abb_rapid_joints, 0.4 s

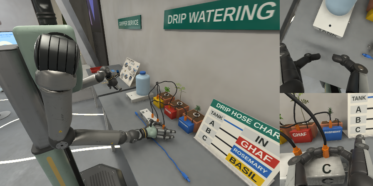R joints -19 -7 -1 87 -1 17 83, 542 -184 857, 100 -1 -9, -1 -100 0, 10, tips 0 -16 129, 23 84 143, 0 12 129, -23 78 145. L joints -22 10 -4 134 46 -86 69, 401 326 940, 43 12 -89, 29 -96 1, 28, tips 0 24 129, 23 -102 129, 0 -22 131, -23 -102 130. Torso joints 861. Base. Camera 115 -714 1452, 38 80 -46, 90 -44 -3
T_ROB_R: MoveAbsJ [-18.9,-6.9,-0.6,87.0,-0.6,16.7,83.1], vmax, fine, tool0;
T_ROB_R: g_MoveTo 10.2;
T_ROB_R: Set_thumb [0.0,-16.3,128.6];
T_ROB_R: Set_index [23.0,84.5,142.9];
T_ROB_R: Set_middle [0.0,11.6,129.3];
T_ROB_R: Set_ring [-23.0,77.6,144.8];
T_ROB_L: MoveAbsJ [-21.5,10.0,-3.6,134.1,46.4,-85.9,69.1], vmax, fine, tool0;
T_ROB_L: g_MoveTo 28.0;
T_ROB_L: Set_thumb [0.0,23.6,129.1];
T_ROB_L: Set_index [23.0,-102.3,129.5];
T_ROB_L: Set_middle [0.0,-22.1,130.6];
T_ROB_L: Set_ring [-23.0,-102.3,129.5];
Set_torso [860.6];
Set_base [0.0,0.0,0.0];

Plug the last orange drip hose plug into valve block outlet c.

T_ROB_R: MoveAbsJ [-19.3,-7.1,-0.8,87.8,-0.5,16.2,82.9], vmax, fine, tool0;
T_ROB_R: g_MoveTo 13.4;
T_ROB_R: Set_thumb [0.0,-18.6,128.9];
T_ROB_R: Set_index [23.0,82.8,143.6];
T_ROB_R: Set_middle [0.0,13.1,129.1];
T_ROB_R: Set_ring [-23.0,77.2,145.0];
T_ROB_L: MoveAbsJ [-21.5,10.0,-3.6,134.2,46.4,-85.9,69.0], vmax, fine, tool0;
T_ROB_L: Set_thumb [0.0,23.5,129.1];
T_ROB_L: Set_index [23.0,-101.8,129.1];
T_ROB_L: Set_middle [0.0,-23.0,130.8];
T_ROB_L: Set_ring [-23.0,-102.7,129.3];
Set_base [0.0,0.1,0.0];
